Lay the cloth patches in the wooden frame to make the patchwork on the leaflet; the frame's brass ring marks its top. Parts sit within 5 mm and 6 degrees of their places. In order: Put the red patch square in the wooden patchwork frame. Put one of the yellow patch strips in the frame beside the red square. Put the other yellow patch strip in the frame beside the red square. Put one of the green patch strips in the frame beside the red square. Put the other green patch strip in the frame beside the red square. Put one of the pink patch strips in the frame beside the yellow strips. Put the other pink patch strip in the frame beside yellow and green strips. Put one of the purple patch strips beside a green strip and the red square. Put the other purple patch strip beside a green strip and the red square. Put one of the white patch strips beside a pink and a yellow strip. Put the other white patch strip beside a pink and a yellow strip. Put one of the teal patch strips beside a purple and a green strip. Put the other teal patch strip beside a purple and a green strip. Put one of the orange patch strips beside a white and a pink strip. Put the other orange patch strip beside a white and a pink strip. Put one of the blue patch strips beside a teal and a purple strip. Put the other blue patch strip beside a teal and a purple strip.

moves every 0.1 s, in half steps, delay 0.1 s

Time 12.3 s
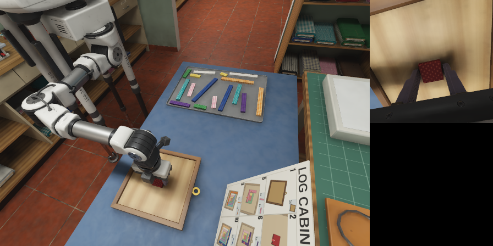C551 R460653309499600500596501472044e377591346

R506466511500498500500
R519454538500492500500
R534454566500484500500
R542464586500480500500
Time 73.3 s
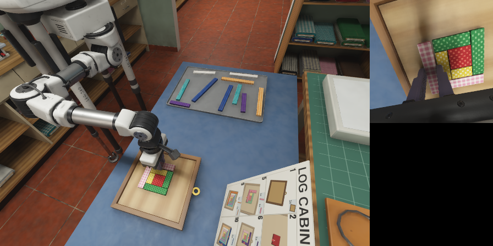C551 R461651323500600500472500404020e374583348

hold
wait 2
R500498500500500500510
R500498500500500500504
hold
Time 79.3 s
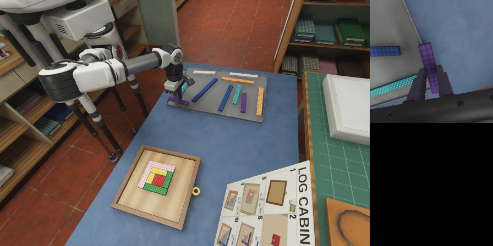C551 R477642398500600501449501414020e403567346

R495478416500538500500
R497488412500538500500
R498494410499536502500
R495498412497536501500e464506503
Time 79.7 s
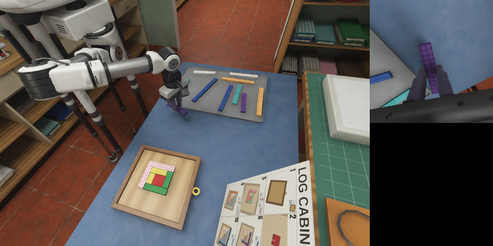C551 R476639378500600501425500433020e392566347

R495498412498538499500
R496500410500538500500
R498500410500538500500
R497500412498538499500
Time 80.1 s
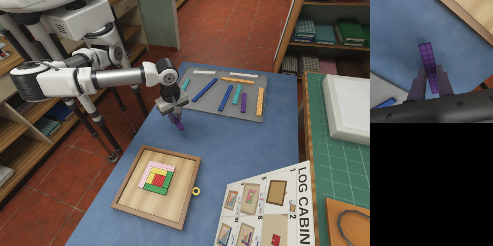C551 R475639361500600501411500454020e386568348

R497498412498538499500
R496500410498538499500
R496500410500536500500
R497500412500536500500
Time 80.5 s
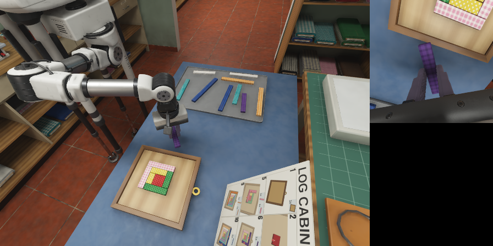C551 R475639342500600501402500479020e384568348

R497500412499538502500
R497500412497538501500
R498502410498538499500
R497504412498536499500
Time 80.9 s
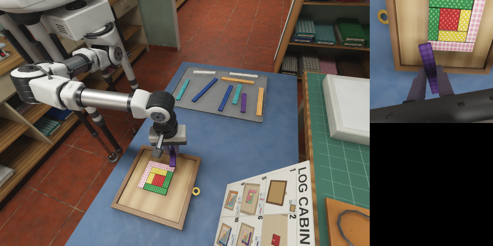C551 R474639323500600500400500507020e387569347

R497506419500534500500
R498508432500528500500
R499512450498518499500
R499512471498508499500
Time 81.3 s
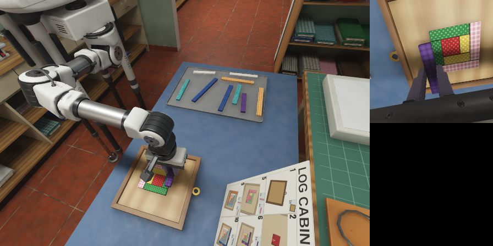C551 R473641309500600500404500527020e391572346

R500506489
hold
R500500500
hold
R500506500
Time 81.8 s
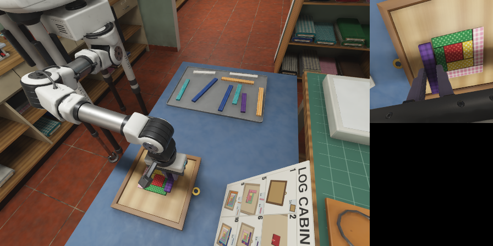C551 R473642307500600500404500528020e391573346

R502516501
R503528499499500502500
R503536499
R503534499
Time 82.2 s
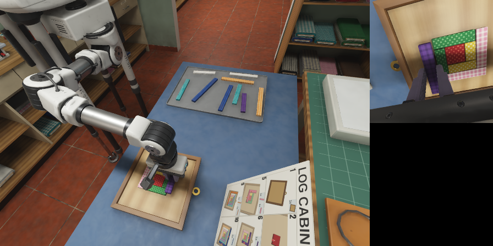C551 R474648307499600500404499528020e392575345

R500524500
R498516499
R496514500
R497510501
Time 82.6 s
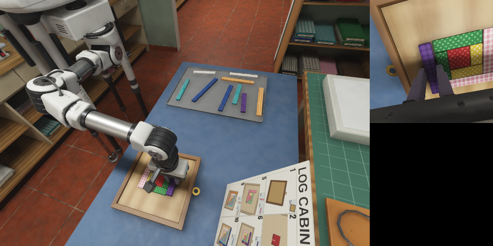C551 R473651307499600500404499528020e392577345

hold
R500500500
hold
hold
R500500500500500500510
R500500500500500500504
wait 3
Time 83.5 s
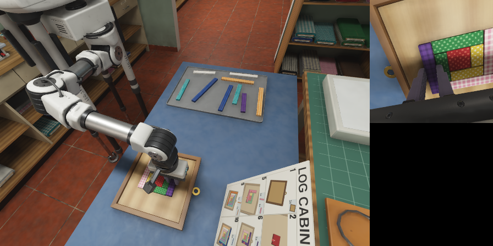C551 R473652308499600500404499528030e392577345

hold
hold
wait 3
R501484503500500500508
R508468507
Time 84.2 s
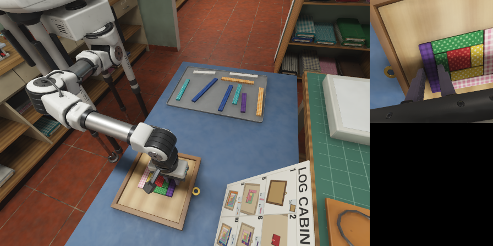C551 R473649308499600500404499528024e392577345

R524458527
R542456552
R556464568
R565478578e539488501
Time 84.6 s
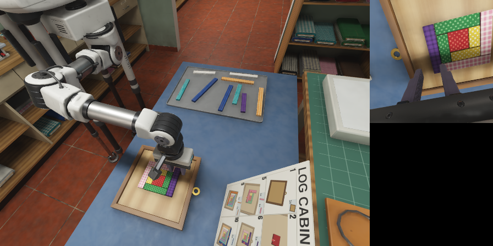C551 R481642317499600499404500528032e396571346

R570490583
R572494583500498500500
R572496583
R569500584
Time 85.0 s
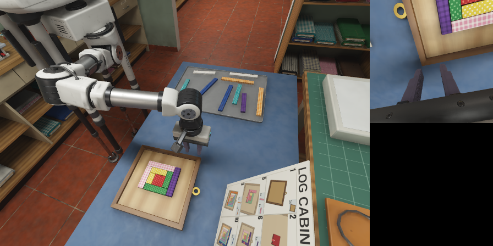C551 R498640337499600499404500527032e407570346

R569502584
R570500583500498500500
R572500583
R570500583
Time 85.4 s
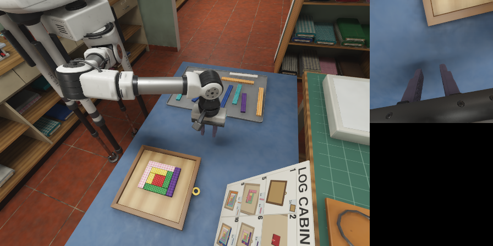C551 R511640352499600499404500526032e421569348

R570500583
R570500583501498498500
R572500583
R570500583
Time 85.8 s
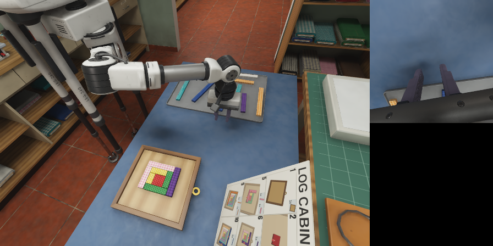C551 R527640372500600499403500525032e437569353

R570500583e579514534
R570500583500498500500
R572502583
R570504583
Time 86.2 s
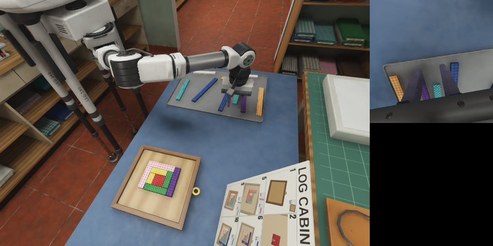C551 R540640387499600499403500525032e454571362

R565508578
R559512572
R543518552501498498500
R527520530
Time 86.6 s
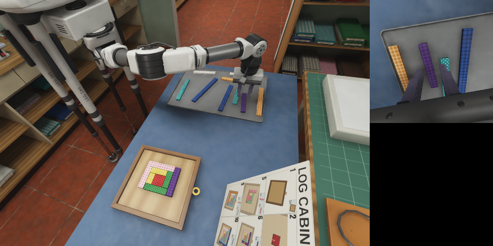C551 R552643402499600499403500524032e467575372

R513514512
hold
hold
hold
hold
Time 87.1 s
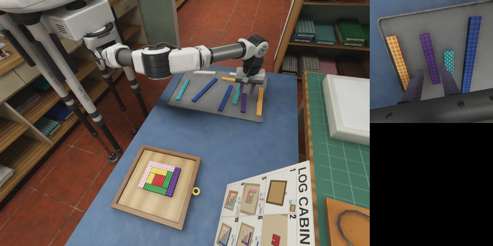C551 R554645404500600499403500524032e469576374

R500514500
R500528500
R500544500
R500548500
R500540500500502500500
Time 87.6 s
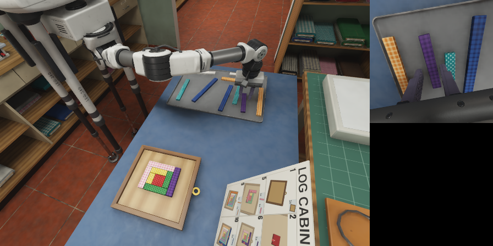C551 R554651404500600499403500524032e469580373

R500526500
hold
hold
R500500500
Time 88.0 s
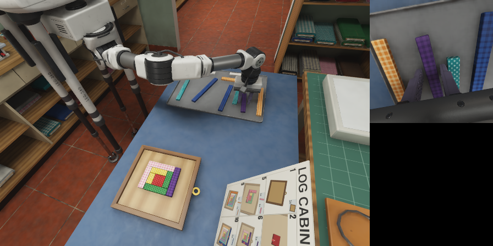C551 R554656404500600499403500525032e470581373

hold
R500500500500500500468
hold
hold
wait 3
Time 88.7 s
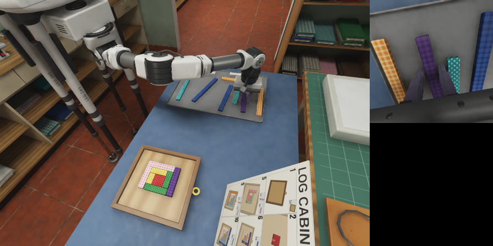C551 R554656404500600499403500525021e470581373

R500498500
R498484499500498500500
R495468496
R485446483500490500500
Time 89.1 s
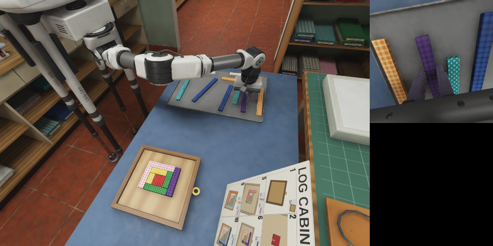C551 R553653403500600499403500524020e469579373

R470434468500480500500
R450438447500474500500
R437454433500470500500
R430472424499468502500
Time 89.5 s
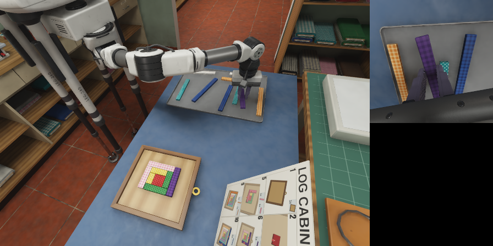C551 R546642395501600499400501510020e458572365

R427486420499466502500
R427494420501466503500
R427498420502468501500
R427500420500468500500
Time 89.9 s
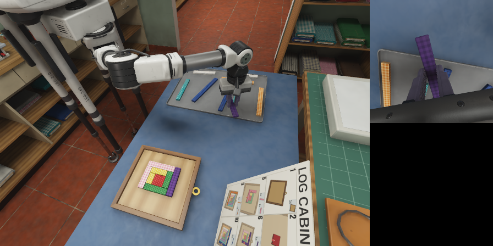C551 R531639379500600499401500485020e441570354

R425502420500468500500
R425500420499468502500
R425500420499468502500
R427500420500468500500
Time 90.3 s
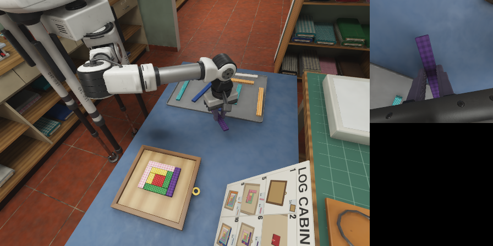C551 R515639361500600499407500462020e423571348

R427500418500468500500
R427500418500468500500
R427500420499466502500
R425500420499466502500
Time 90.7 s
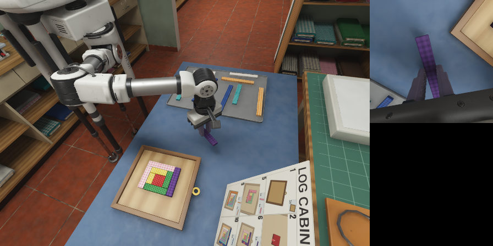C551 R498639342500600499421500439020e407572345

R425500420500468500500
R425502420500468500500
R427500420500468500500
R427500418500468500500
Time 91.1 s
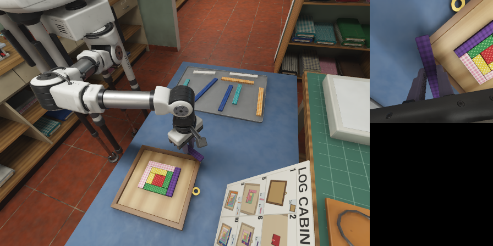C551 R482639325500600500437500422020e393575345

R427500420500468500500
R427502420500466500500
R427502420500466500500
R430504424499470502500
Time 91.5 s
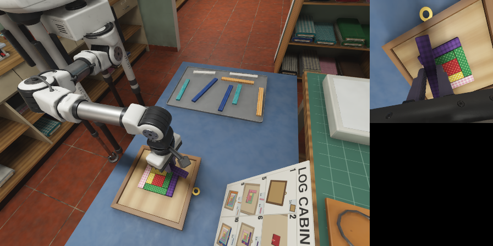C551 R469639310500600500455500411020e384577346

R437508431499474502500
R454512449500480500500
R470514468498490499500
R486510486498496499500
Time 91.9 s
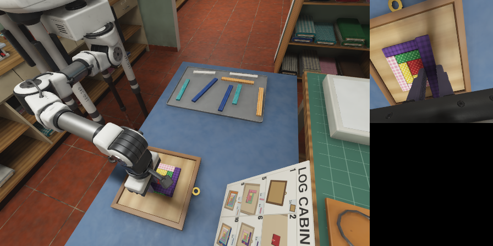C551 R457641298500600501471501404020e380580346

hold
R501500498
hold
R500502500
R500512500
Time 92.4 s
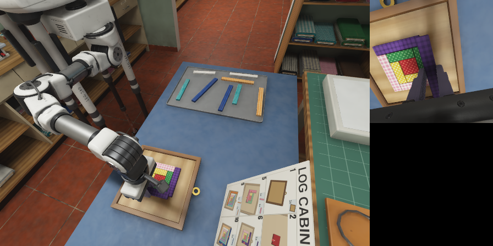C551 R456642296500600500472500404020e380580346

R500524500
R499534497
R499538497499502502500
R501532498
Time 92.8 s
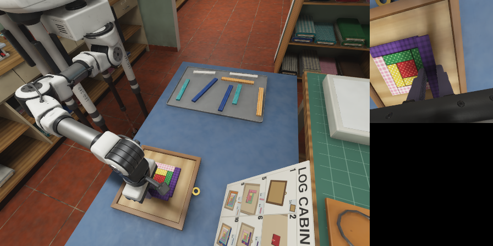C551 R456647296500600500472500404020e380583346

R502522501
R499514502
R499508502
R501502503
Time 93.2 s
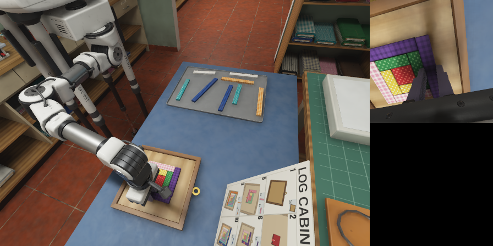C551 R456652296499600500471499404020e380585346

hold
hold
hold
R500500500500500500510
R500500500500500500504
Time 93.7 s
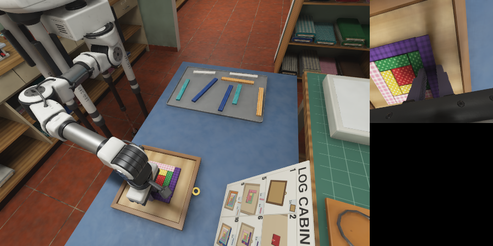C551 R456652297499600500471499404020e380585346

hold
hold
hold
hold
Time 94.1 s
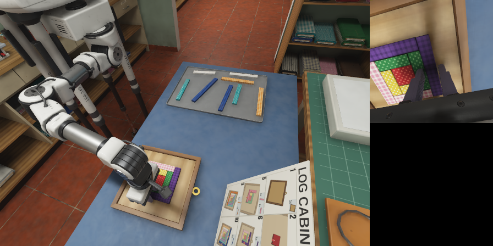C551 R456652297499600500471499404024e380585346

hold
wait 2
R501484503500500500508
R504466512
R512454539
